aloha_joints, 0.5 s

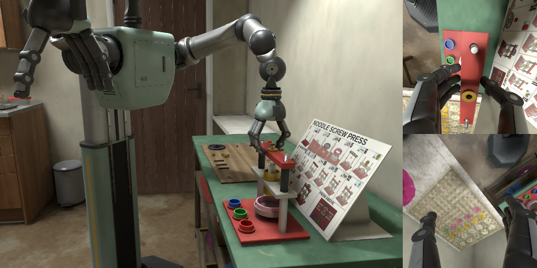R joints 5 139 -11 102 -73 46 13, 376 -546 439, 0 0 -100, 0 100 0, 126, tips 0 -75 145, 23 74 147, 0 74 147, -23 74 147. L joints 109 4 -115 79 -68 23 22, 572 -13 224, 1 -5 -100, 81 59 -2, 36, tips 0 28 144, 23 -25 147, 0 -25 147, -23 -25 147. Torso joints 749. Base. Camera 825 -883 469, -48 85 -22, 87 49 -1
[1.899, 0.077, -2.002, 1.383, -1.179, 0.398, 0.388, 0.28, 0.000, 0.028, 0.144, 0.023, -0.025, 0.147, 0.000, -0.025, 0.147, -0.023, -0.025, 0.147, 0.080, 2.418, -0.185, 1.786, -1.276, 0.804, 0.223, 1.00, 0.000, -0.075, 0.145, 0.023, 0.074, 0.147, 0.000, 0.074, 0.147, -0.023, 0.074, 0.147, 0.749, 0.000, 0.000, 0.000]

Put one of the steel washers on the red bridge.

[1.918, 0.078, -1.992, 1.383, -1.195, 0.414, 0.384, 0.39, 0.000, 0.034, 0.146, 0.023, -0.031, 0.147, 0.000, -0.031, 0.147, -0.023, -0.032, 0.147, 0.081, 2.418, -0.185, 1.787, -1.276, 0.804, 0.222, 1.00, 0.000, -0.075, 0.145, 0.023, 0.074, 0.147, 0.000, 0.074, 0.147, -0.023, 0.074, 0.147, 0.749, 0.000, 0.000, 0.000]
